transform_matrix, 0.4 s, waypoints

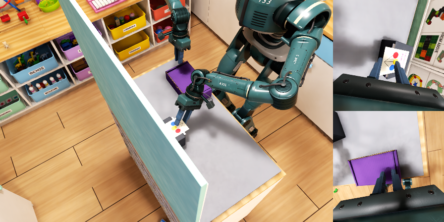R 422 -89 936, 18 18 -97, 1 -98 -18, 17. L 584 174 894, 60 21 -77, 79 1 62, 34. Base. Camera 869 644 1859, -23 -48 -85, -85 52 -6
right matrix: 0.984 0.005 0.178 0.422 -0.026 -0.984 0.176 -0.089 0.176 -0.178 -0.968 0.936; gripper: 0.017
left matrix: -0.137 0.788 0.600 0.584 0.977 0.007 0.214 0.174 0.164 0.615 -0.771 0.894; gripper: 0.034
base: 0.000 0.000 0.000

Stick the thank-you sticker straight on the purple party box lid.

right matrix: 0.967 0.021 0.256 0.403 -0.024 -0.985 0.170 -0.127 0.255 -0.170 -0.952 0.942
left matrix: -0.137 0.785 0.604 0.589 0.978 0.011 0.207 0.174 0.156 0.619 -0.770 0.907; gripper: 0.000
